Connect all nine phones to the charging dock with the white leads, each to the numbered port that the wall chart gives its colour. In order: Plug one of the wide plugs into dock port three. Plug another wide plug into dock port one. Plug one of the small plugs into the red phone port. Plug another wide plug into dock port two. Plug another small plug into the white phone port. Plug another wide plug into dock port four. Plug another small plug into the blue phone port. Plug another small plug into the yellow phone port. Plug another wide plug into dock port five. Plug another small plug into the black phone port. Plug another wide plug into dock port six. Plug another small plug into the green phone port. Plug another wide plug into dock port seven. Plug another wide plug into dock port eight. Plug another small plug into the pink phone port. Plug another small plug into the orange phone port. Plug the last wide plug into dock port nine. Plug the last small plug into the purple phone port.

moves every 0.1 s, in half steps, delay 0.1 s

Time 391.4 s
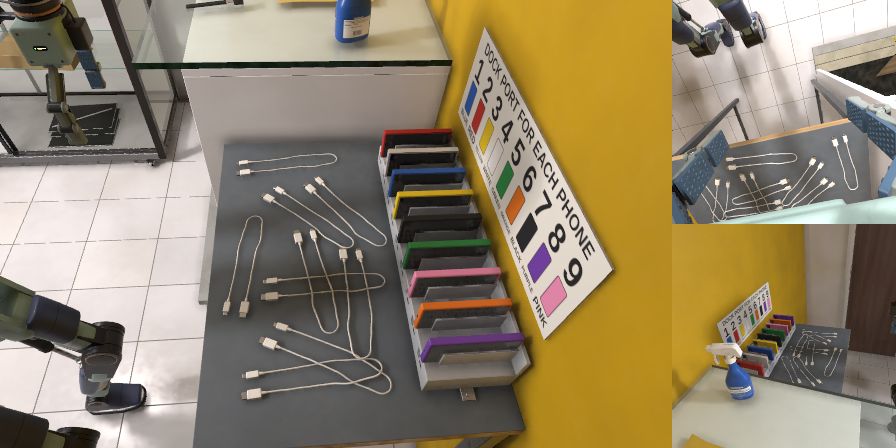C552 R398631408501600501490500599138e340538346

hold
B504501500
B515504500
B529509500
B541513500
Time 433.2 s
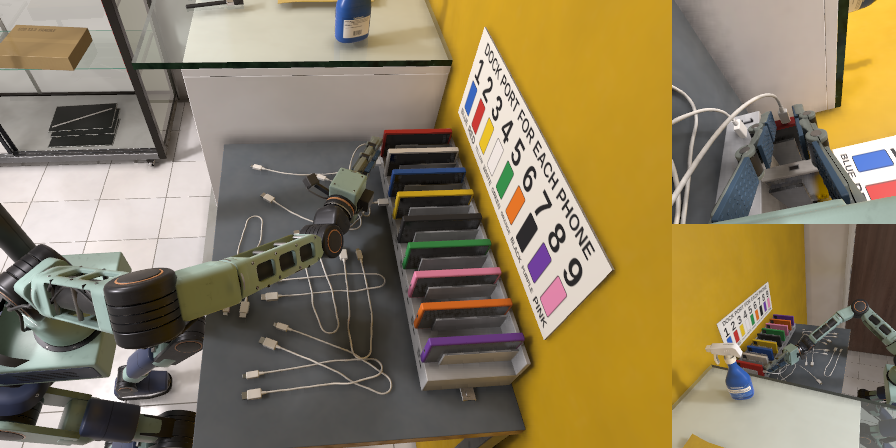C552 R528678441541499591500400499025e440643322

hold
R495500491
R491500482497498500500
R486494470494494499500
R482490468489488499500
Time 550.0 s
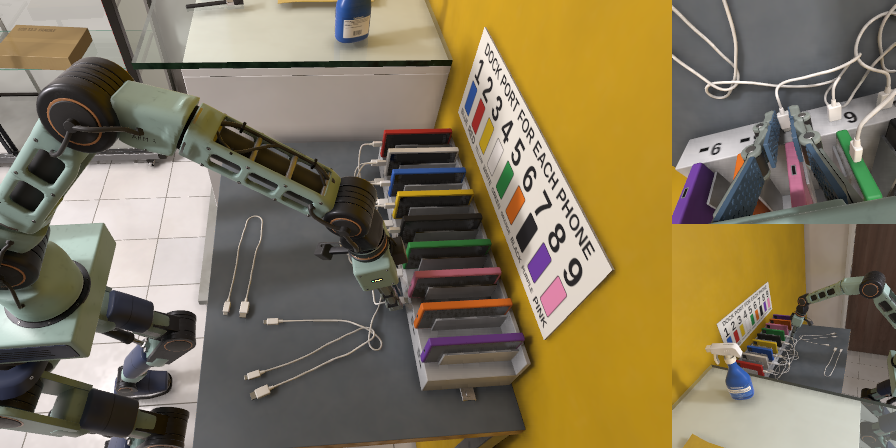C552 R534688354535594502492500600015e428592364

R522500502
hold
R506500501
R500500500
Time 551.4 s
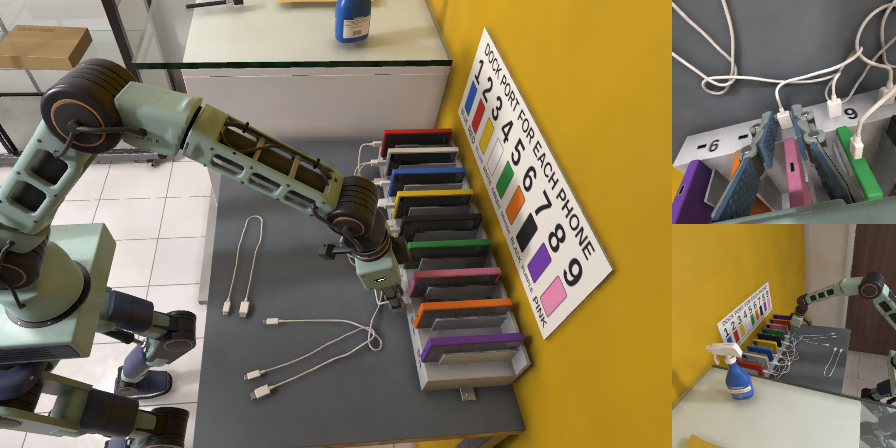C552 R536688354536593502492501600022e429593364

R483470495501508504500
R478470492499518508500
R474478487498530514500
R469490481502542519500
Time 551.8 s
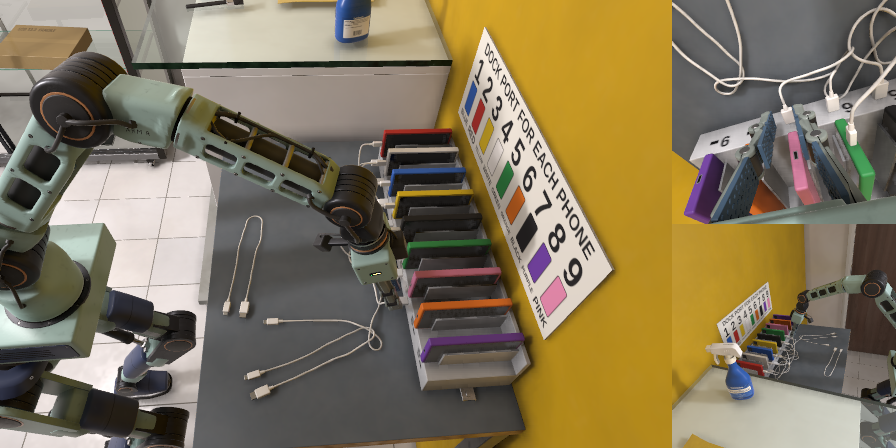C552 R532683353533594500499501600025e426591365

R468498477505548522500e521520519
R468500477506550523500
R468504477508552522500
R467504472508554519500
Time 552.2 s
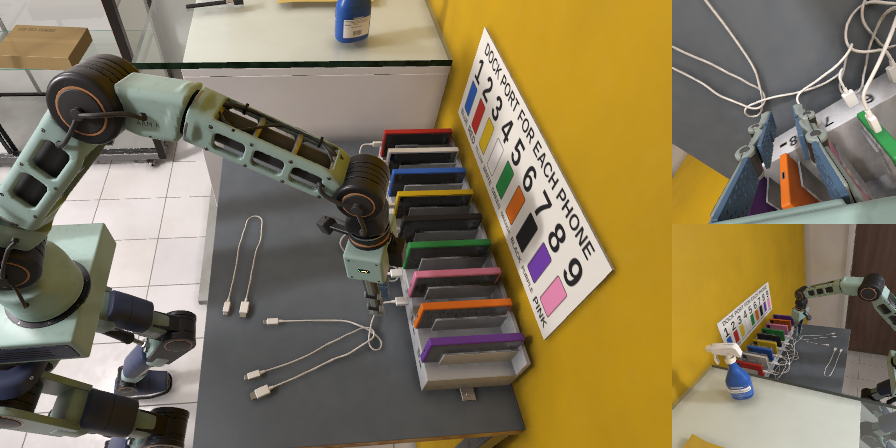C552 R526681349519598494528500596025e429594369

R465502469510554515500
R465502472511552514500
R465500472512552511500
R463502470509554508500
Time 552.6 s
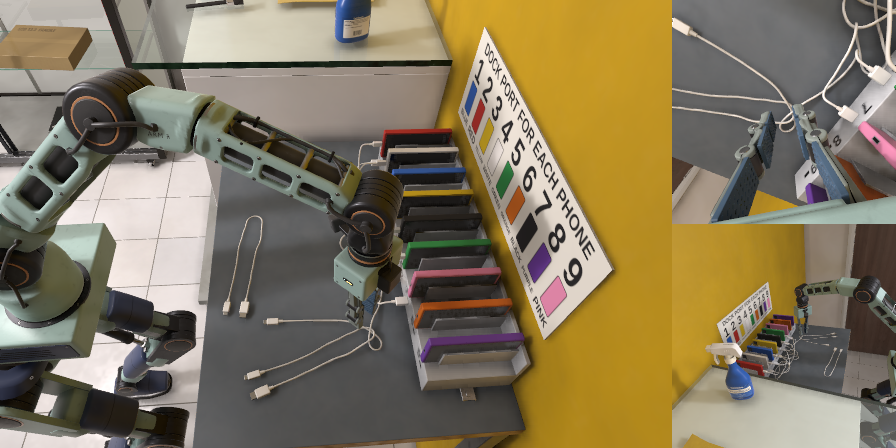C552 R518682342503600498568500573025e433597367

R461502470507556505500
R460502473505556503500
R462502472504554502500
R459502471501556502500
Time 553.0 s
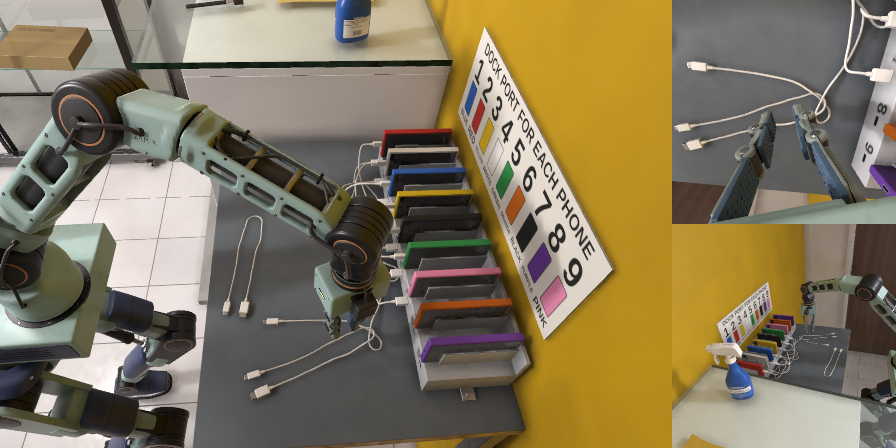C552 R510682335499600504592500539025e431595365

R459500471497556500500
R460500473494556499500
R461502475491556502500
R461502475490554503500e484492528
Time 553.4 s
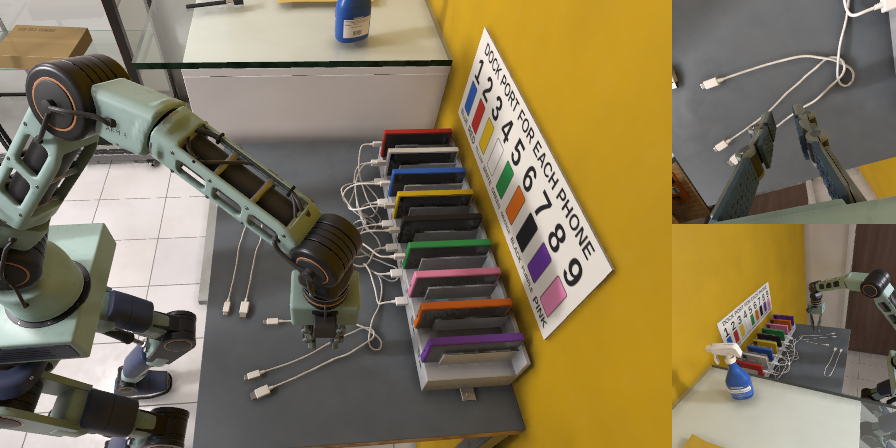C552 R501683329501600503600499496025e425590366

R461502477485554504500
R464502478484552505500
R466504476483554511500
R467508475484552513500
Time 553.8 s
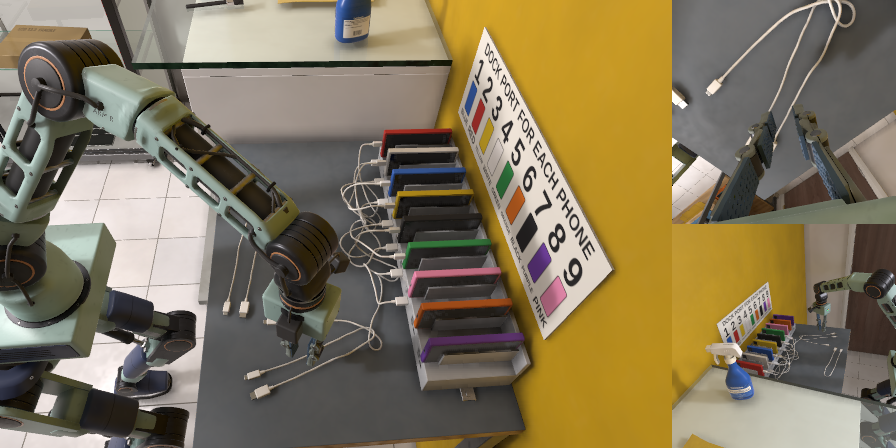C552 R493683324499600495592499461025e422589372

R468510477483552514500
R466510476483552517500
R471512477485548517500
R475512479488544517500
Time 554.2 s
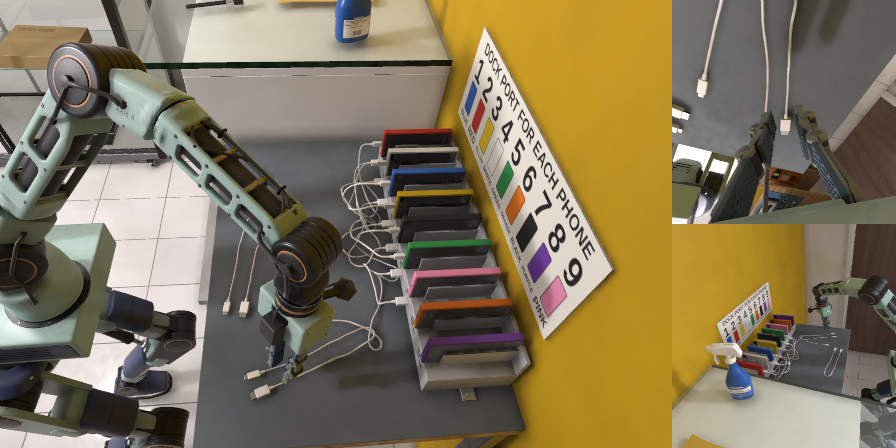C552 R485685318484598485565500424025e427594377

R482508484493532513500
R487506490495522509500
R492502493
hold
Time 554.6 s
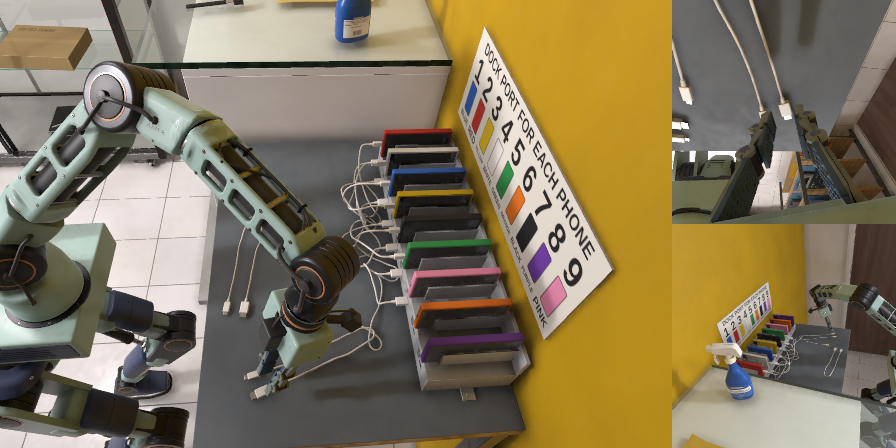C552 R481687315470594485543499410025e434601378

R500500500500500500500
hold
R500502500
R496512498500498500500
R495522497
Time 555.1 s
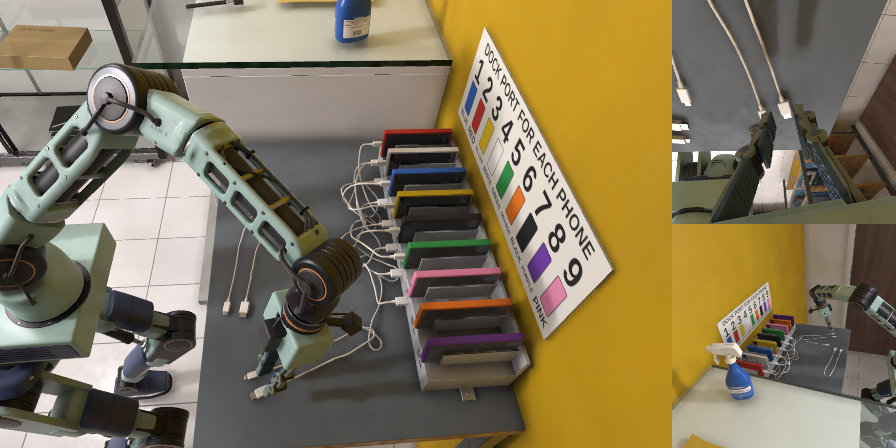C552 R481687314470594485542499409025e435602378

R496528498501498502500
R499528498
R499524498500498500500
R497516500
